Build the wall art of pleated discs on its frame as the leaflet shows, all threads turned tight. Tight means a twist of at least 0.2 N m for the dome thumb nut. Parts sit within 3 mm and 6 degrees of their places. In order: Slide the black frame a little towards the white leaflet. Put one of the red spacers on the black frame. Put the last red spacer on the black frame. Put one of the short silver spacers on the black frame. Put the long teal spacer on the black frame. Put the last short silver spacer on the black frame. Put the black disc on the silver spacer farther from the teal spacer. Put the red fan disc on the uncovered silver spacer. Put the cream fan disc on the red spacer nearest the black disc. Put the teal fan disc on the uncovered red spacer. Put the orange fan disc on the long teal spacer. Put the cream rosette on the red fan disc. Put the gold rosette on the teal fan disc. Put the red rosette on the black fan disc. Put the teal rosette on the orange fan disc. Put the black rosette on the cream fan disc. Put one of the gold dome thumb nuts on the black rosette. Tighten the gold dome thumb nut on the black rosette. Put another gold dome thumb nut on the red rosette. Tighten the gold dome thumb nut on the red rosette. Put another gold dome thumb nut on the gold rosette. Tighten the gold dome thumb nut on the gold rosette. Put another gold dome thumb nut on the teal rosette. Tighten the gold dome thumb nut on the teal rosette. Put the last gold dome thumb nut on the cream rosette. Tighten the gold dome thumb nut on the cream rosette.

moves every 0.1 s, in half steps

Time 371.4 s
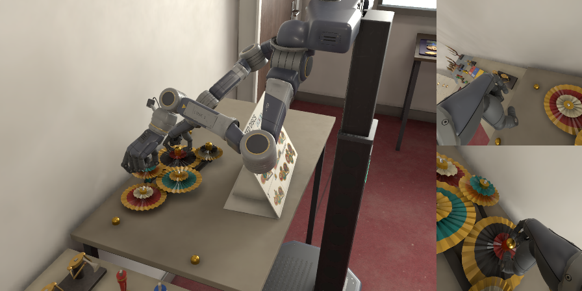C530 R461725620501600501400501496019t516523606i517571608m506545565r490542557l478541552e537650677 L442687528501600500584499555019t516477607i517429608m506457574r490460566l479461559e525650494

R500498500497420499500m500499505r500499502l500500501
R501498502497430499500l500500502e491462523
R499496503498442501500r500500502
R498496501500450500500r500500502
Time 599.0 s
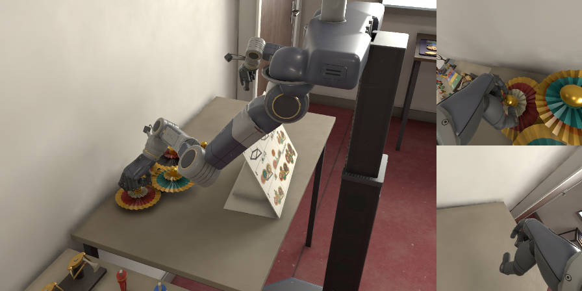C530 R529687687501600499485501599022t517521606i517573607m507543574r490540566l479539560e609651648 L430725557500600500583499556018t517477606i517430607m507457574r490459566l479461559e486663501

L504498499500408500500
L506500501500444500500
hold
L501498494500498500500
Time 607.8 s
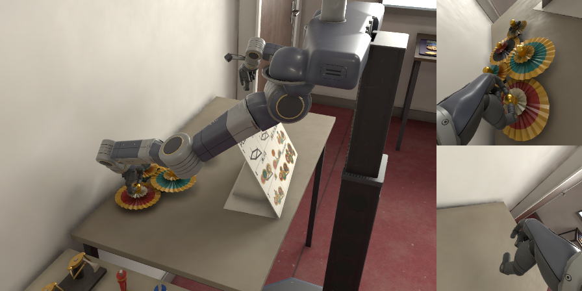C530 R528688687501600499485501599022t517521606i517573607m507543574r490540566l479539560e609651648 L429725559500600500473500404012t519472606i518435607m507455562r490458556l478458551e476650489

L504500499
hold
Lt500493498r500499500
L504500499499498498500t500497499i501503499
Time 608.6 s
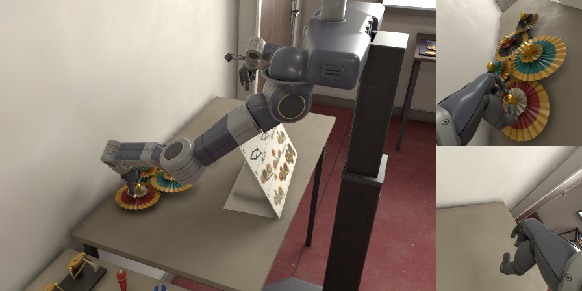C530 R528688687501600499486501599022t517521606i517573607m507543574r490540566l479539560e609651648 L429726558501600499498499400015t518474607i517433607m507455562r490458556l478458551e478652482

L502498496501426502500t500503500e513500443
L503498498501434502500t499502499m500501504r500500503l500501501
L502498499502440499500i500499500m500501506r500501504l501502505
L502498499502444499500m500500506r500501507l500502504
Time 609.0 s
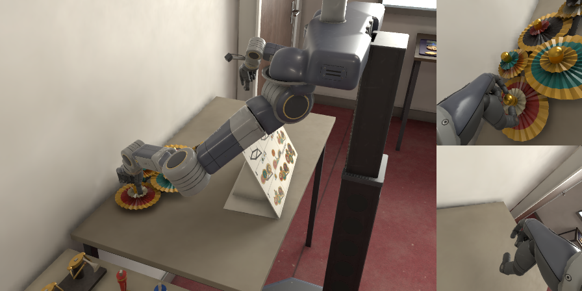C530 R529687687500600499486501599022t517521606i517573607m507543574r490540566l479539560e609651648 L429725558500600500542500409019t518477607i517430607m507455565r490459558l478459551e480651472

L501498497500444500500m500500506l501502506
L503500498500440500500m500501505r500500504
L503500498500430500500m500501504r500500502l501500504
L501498497500420500500r500500502l500500502
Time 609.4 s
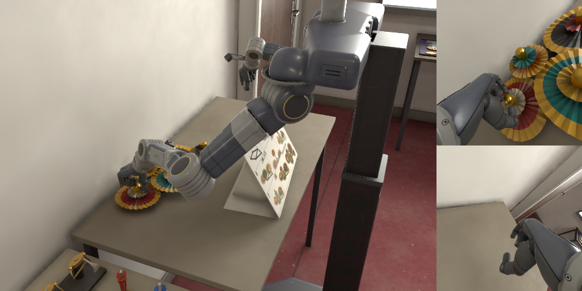C530 R529687687501600499485501599022t517521606i517573607m507543574r490540566l479539560e609651648 L430726558501600500581499442019t517477606i517429607m507456573r490460564l479461558e483656473

L501498497498408501500m499500502e517540556
L502498496498402501500
L502498496498400501500e498514588
L502502496497398499500
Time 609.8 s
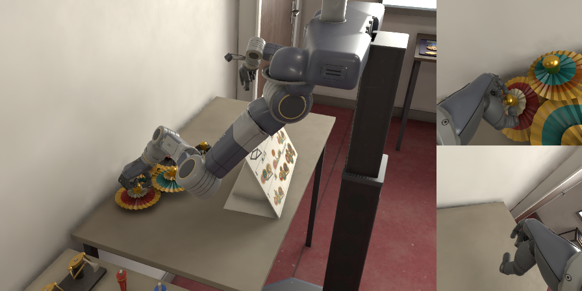C530 R529687687500600499485501599022t517521606i517573607m507543574r490540566l479539560e609651648 L430725558501600501600499509019t517477606i517429608m506457575r490460566l478461559e486663486

L503500498497398499500
L505500497497400499500e490478612
L503500498500400500500
L504498499500418500500
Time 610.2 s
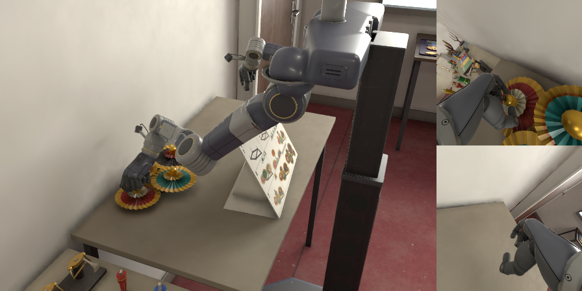C530 R529688687500600499485501599022t517521606i517573607m507543574r490540566l479539560e609651648 L430725558500600500572500569019t517477606i517429608m506456575r490460566l478461559e485659510

L507498500499458498500
hold
hold
hold
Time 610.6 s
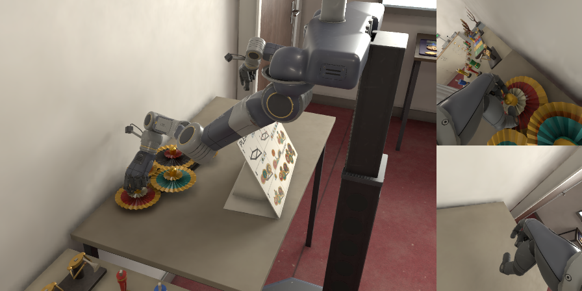C530 R529687687500600499485501599022t517521606i517573607m507543574r490540566l479539560e609651648 L431725558501600500550500587019t517477606i517429608m506456575r490460566l478461559e485657516

hold
L499498498500502500500t500497500i500503500
L499498498500506500500t500489500i501511500
L501498497501506502500t499498500i500502500m500500499
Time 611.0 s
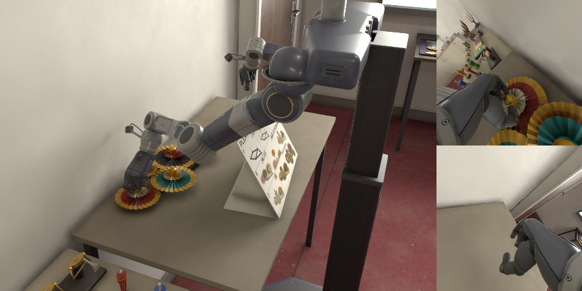C530 R529688687500600499485501599022t517521606i517573607m507543574r490540566l479539560e609651648 L430725558501600500552500585014t517474606i517433608m506457575r490460566l478461559e485657516

L502500496501506502500t500499500i500501500
L502500496500506500500t500501499i501503498
L501500497500512500500t500497498i501506497m501500497r500500498l501499498
L498500497500544500500t500494498i501508497r500500497
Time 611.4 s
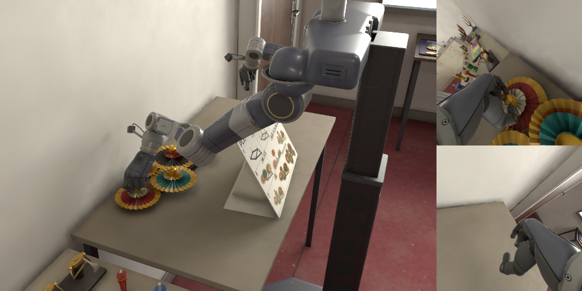C530 R529687687500600499485501599022t517521606i517573607m507543574r490540566l479539560e609651648 L430725558500600500556500583013t517473606i518434607m506457573r490460566l479461559e485658514

L498498497500580500500m500500497l501500497e497524411
L499498496502596499500t501493498i501508498m500500497r500500497l500500498
L499500496502598499500t501492497m500500497r500500497l500500498e507516397
L498500497501598502500m500500497l500500498
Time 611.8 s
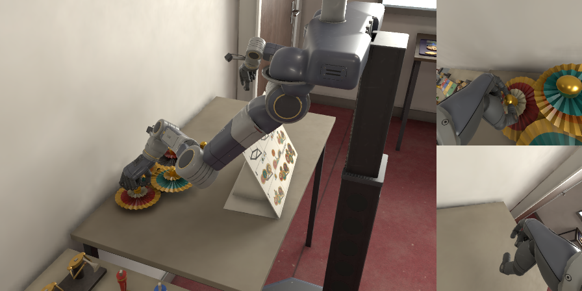C530 R529687687500600499485501599022t517521606i517573607m507543574r490540566l479539560e609651648 L430725558501600500596499529011t518472607i518436608m506456569r490460561l479460556e485663493

L499500498501598502500m500500497r500500497l501499498e507496412
L497500499502598499500
L497500499502596499500i502509496m500500497r500499497l500499498e486466435
L500500500500588500500
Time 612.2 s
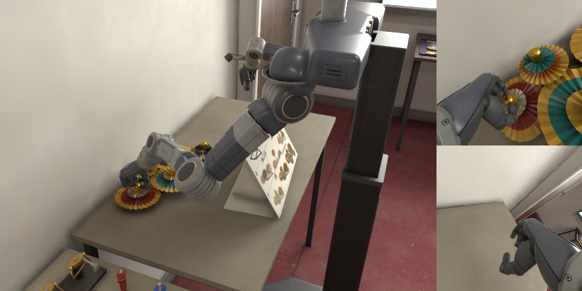C530 R529687687500600499485501599022t517521606i517573607m507543574r490540566l479539560e609651648 L429725558501600500590499456011t518472607i518435608m506456565r490459559l479459553e485660475

L500502500500578500500
L500502500502568499500m500499498r500499498l500499498
L500500500500558500500
L500500500500554500500
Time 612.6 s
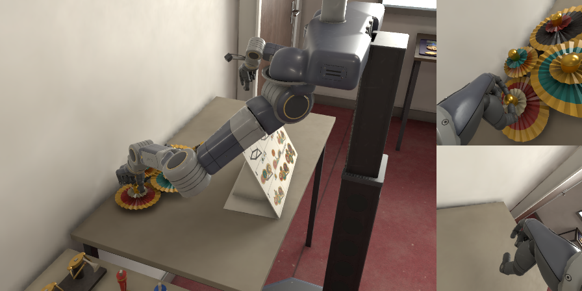C530 R529687687500600499485501599022t517521606i517573607m507543574r490540566l479539560e609651648 L429725558501600500556499417011t518472607i518435608m506456563r490458556l478458551e480650471

L500500500500554500500m500499500r499498499
L500500500500558500500
L500500500500562500500
L500500500500570500500
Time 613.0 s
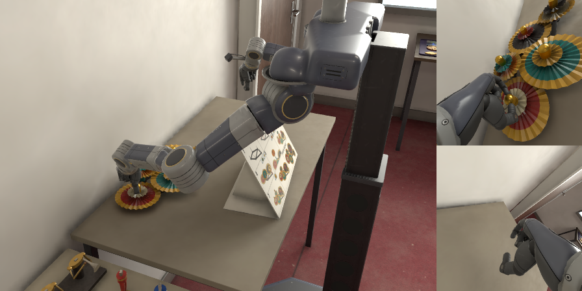C530 R529687687500600499486501599022t517521606i517573607m507543574r490540566l479539560e609651648 L429725558501600499522499402012t519472607i518435608m506455563r490457555l478458551e479651477

L500502500502580499500e477486585
L503500501502562499500
L503500501500528500500
L502500499500508500500
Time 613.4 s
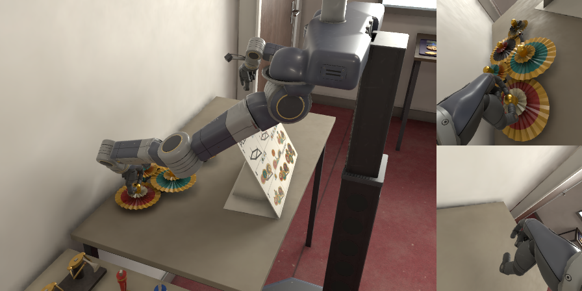C530 R528688687500600499485501599022t517521606i517573607m507543574r490540566l479539560e609651648 L429725559500600500475500403012t519472606i518435608m506455563r490457555l478458551e475649489

hold
Lt498494498i501508497
L502500499500498500500t499497499i500504499
L502500499500496500500t500501500i501500500
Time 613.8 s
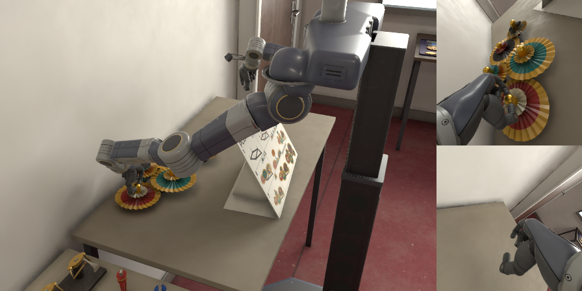C530 R529687687500600499485501599022t517521606i517573607m507543574r490540566l479539560e609651648 L429725559500600500474500403012t519472607i518435608m506455563r490457555l478458551e475649489

L501500497499474498500t500502500i500498500
L499502496497438499500t500503501i500497500
L501500494500422500500t500504501i499496500e518506426
L505496497501426502500t500504500i500496500
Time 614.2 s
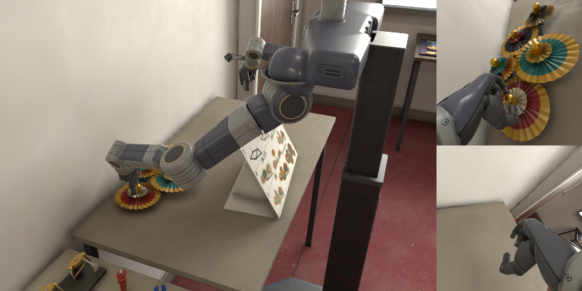C530 R528687687501600499486501599022t517521606i517573607m507543574r490540566l479539560e609651648 L429726558501600499512499401017t519475607i518432608m506455563r490457555l478458551e478651478

L503496498500436500500t499502499i499497500m500501503r500502502l500501502
L502498499502442499500m500502507r500501504l500501503
L503500498502446499500t498499499m500502507r500502507l501502506
L503500498500448500500m500501507l500501504
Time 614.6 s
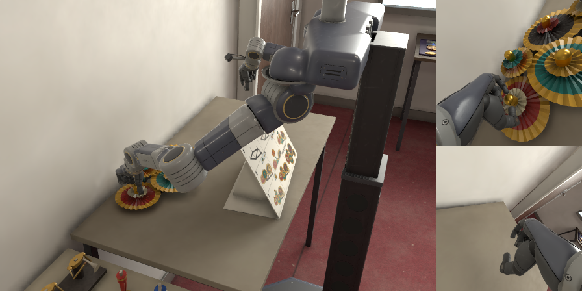C530 R529687687500600499486501599022t517521606i517573607m507543574r490540566l479539560e609651648 L429726558501600500554499416019t518477606i517429608m506457569r490458560l478460554e478648472

L503498498500442500500t499500500m500500505l500500503
L502498496500434500500r500500502l500500502
L501498497500424500500r500500502
L501498497498410501500r500500502e520546549
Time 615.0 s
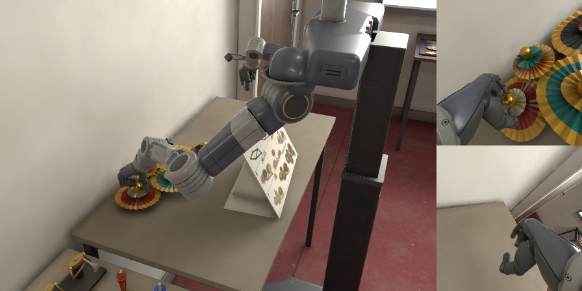C530 R529687687500600499485501599022t517521606i517573607m507543574r490540566l479539560e609651648 L429726558501600500583499445019t517477606i517429608m506457574r490459563l478460558e482655474

L501500497498400501500r500500502l501500501
L501500497498398501500e501522585
L505502497498398501500r500501501
L503500498498396501500l500501501
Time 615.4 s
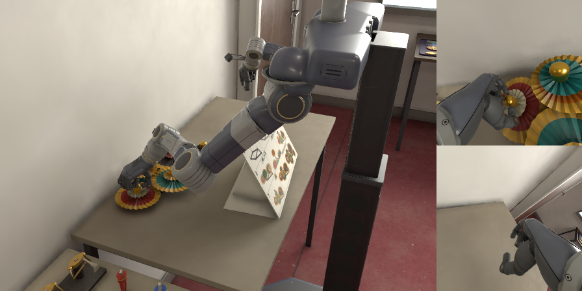C530 R529688687501600499486501599022t517521606i517573607m507543574r490540566l479539560e609651648 L429725558500600501597500524019t517477606i517429608m506457574r490459566l479460559e484661491

L505500497499398498500e494484614
L506498498499400498500
L504498499497414499500
L506500498499452498500
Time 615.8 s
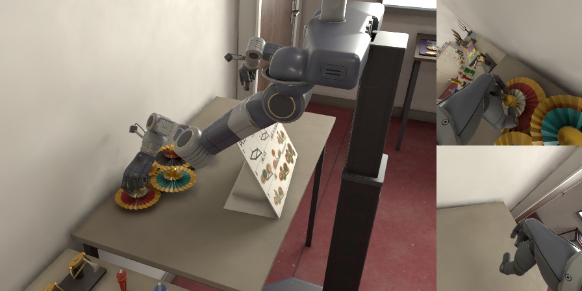C530 R529688687500600499485501599022t517521606i517573607m507543574r490540566l479539560e609651648 L430725558500600500556500583019t517477606i517429608m506457574r490460566l478461560e484656514

hold
hold
hold
hold
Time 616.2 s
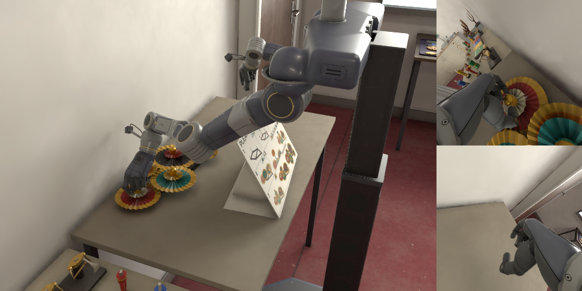C530 R529687687500600499485501599022t517521606i517573607m507543574r490540566l479539560e609651648 L430725558501600500551499586019t517477606i517429608m506457574r490460566l478461560e484656516

L502498499500502500500t501494500i501506500
L503498501500504500500t501491500
L503500498500506500500t500497499i500503498r500500499l501500499
L502500496500506500500t500497498i500504497m500500497r500500497l501499498
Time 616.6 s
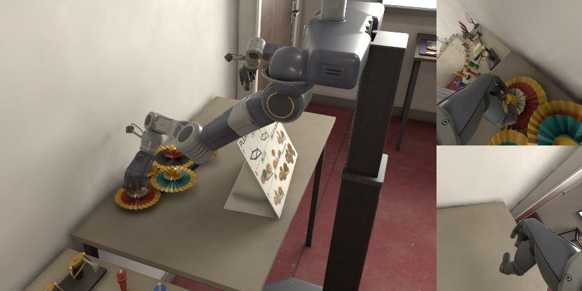C530 R529688687500600499486501599022t517521606i517573607m507543574r490540566l479539560e609651648 L430725558501600500552499585012t518472607i518433608m506457574r490460566l478461560e484656515

L502498496500506500500t500495497i501507496l501499497
L501498497500512500500i501506498m500500497r500500497
L498498497501544502500t500493498i501507498m500500497r500500497l501500498e495512448
L498498497501580502500m500500497r500500497l500500498
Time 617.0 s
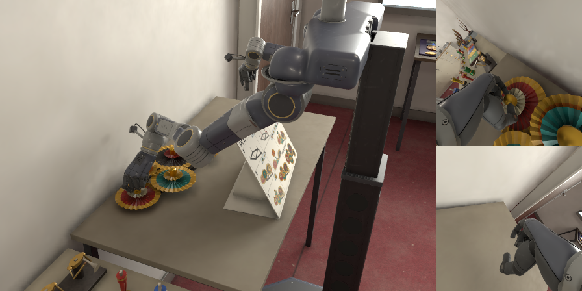C530 R529688687500600499485501599022t517521606i517573607m507543574r490540566l479539560e609651648 L430726558501600500566500575011t517472606i518435607m506457570r490460562l479460556e483658509

L499498496500598500500m500500497r500500497l500500498
L499500496502602499500m500500497r500499497l500500498e502512394
L498500497502600499500
L498500497502600499500t500492497i501508497m500500497r500499498l500499498e503490410
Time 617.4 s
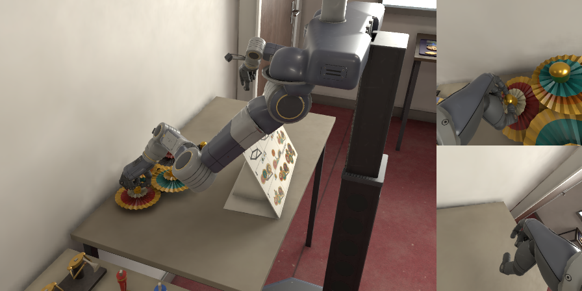C530 R529687687500600499485501599022t517521606i517573607m507543574r490540566l479539560e609651648 L430725558501600500600499509011t518472606i517435607m506457566r490460559l479460554e484661487

L499500498502600499500e495474420
L499500498503598501500
L500500500503586501500m500499498r500499498l500499498e477450458
L500500500502574499500
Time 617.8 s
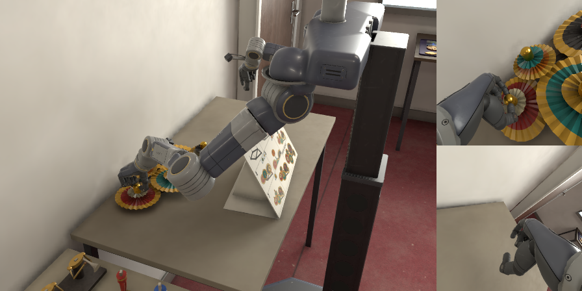C530 R528687687500600499485501599022t517521606i517573607m507543574r490540566l479539560e609651648 L430726558500600500581499441011t518471606i517435608m506456564r490459557l478459552e481653472

L500500500500564500500
L500500500500558500500m500499500r500498499
L499500498500554500500e486482512
L499500498500552500500
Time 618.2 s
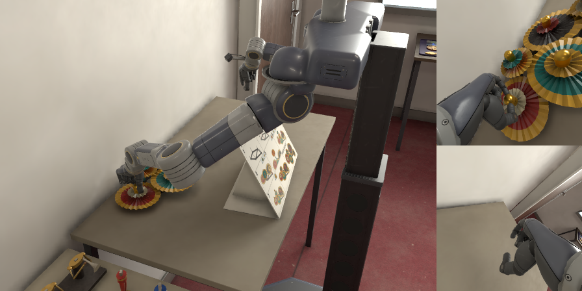C530 R529687687500600499486501599022t517521606i517573607m507543574r490540566l479539560e609651648 L429726558501600500546499411012t518471606i517435608m506455563r490457555l478458551e477645472

L500500500500554500500
L500500500500560500500
L500500500500572500500
L500500500502582499500
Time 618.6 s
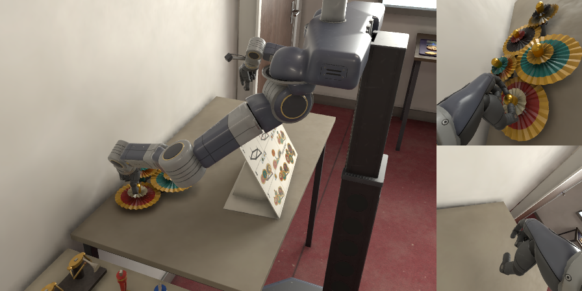C530 R529687687500600499485501599022t517521606i517573607m507543574r490540566l479539560e609651648 L429726558500600499510499400012t518471606i517435607m506455563r490457555l478458551e477649480

L501500502502562499500
L501500502502528499500
L503500501500508500500
hold
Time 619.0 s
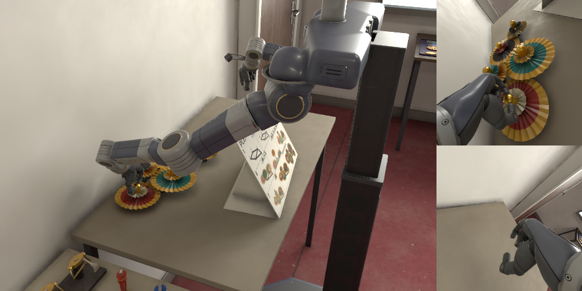C530 R528687687500600499485501599022t517521606i517573607m507543574r490540566l479539560e609651648 L429726559501600500474500404012t518472606i517435608m506455563r490457555l478458551e475648490

hold
L502500499500498500500t500496499i501504499
L502500499500496500500t500501500i500500501
L501500497498472501500t500502500i500498500e502500467
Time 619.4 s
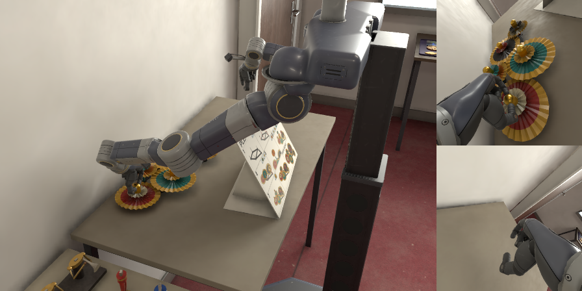C530 R529687687500600499486501599022t517521606i517573607m507543574r490540566l479539560e609651648 L429726559500600500478500403013t519472606i518434608m506455563r490457555l478458551e475648489

L501500497497438499500t499503501i499497500
L502500496500422500500t499504501i499496499
L502498496501428502500e504486445
L502496496500436500500t500502499i500498500m500501503r500501502l500501501
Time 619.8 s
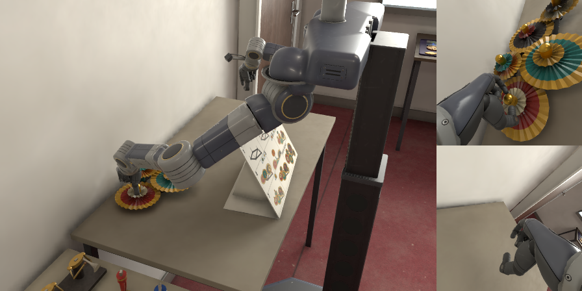C530 R529687687500600499486501599022t517521606i517573607m507543574r490540566l479539560e609651648 L429726558500600499530499405019t518477607i517430607m506455563r490457555l478458551e477648475

L503496498502444499500i500499500m500501507r500502506l501502505
L504498499502450499500t499500499m500502507r500501504l500501504e496488491
L503500498500450500500t499500500m500501507r500503504l501502504e505508497
L502500499500446500500r500501505l501501504
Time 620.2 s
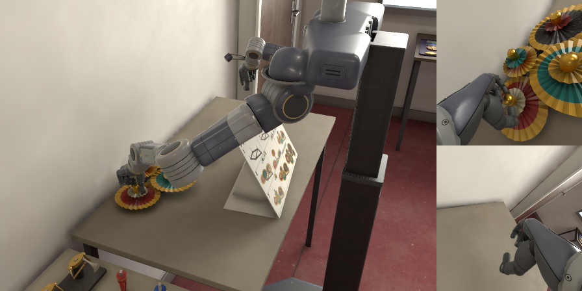C530 R529687687501600499486501599022t517521606i517573607m507543574r490540566l479539560e609651648 L429726558501600499560499420018t517477606i517430607m506457571r490459560l478460555e476644472

L501498497500438500500m500499503l501501504
L501498497500428500500r500499503
L501498497498414501500m500500501r500500502
L501498497498402501500e515544562
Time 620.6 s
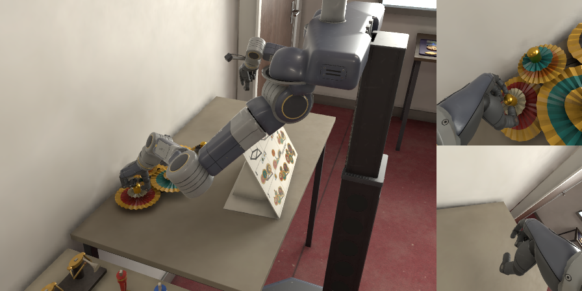C530 R529687687500600499485501599022t517521606i517573607m507543574r490540566l479539560e609651648 L430726558502600500596498471019t517477606i517430607m506456574r491460565l479461559e482655476

L502500496499396503500l500500501
L502500496498396501500e499516597
L505500497497396499500
L503498498497396499500
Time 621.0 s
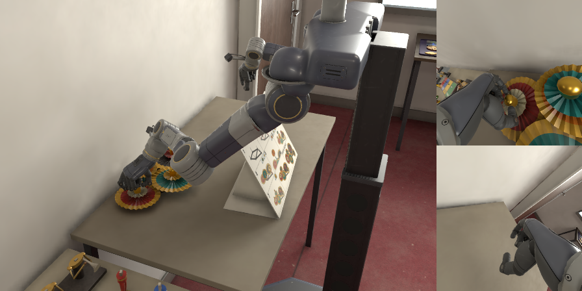C530 R529687687501600499486501599022t517521606i517573607m507543574r490540566l479539560e609651648 L430725558501600501588499547019t517477606i517430607m506457574r491460566l479461560e482659495

L503500498497398499500e501478617
L504500499498408501500
L507498500500444500500
hold
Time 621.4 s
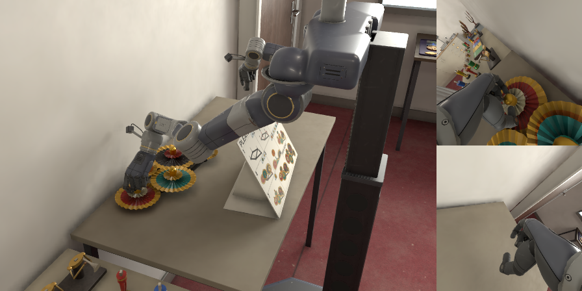C530 R529688687500600499485501599022t517521606i517573607m507543574r490540566l479539560e609651648 L430726558500600500551500586019t517477606i517430607m506457574r491460566l479461560e483655515

L501498494500498500500
hold
Lt500496500i500504500
L501500497500502500500t501489500i501511500
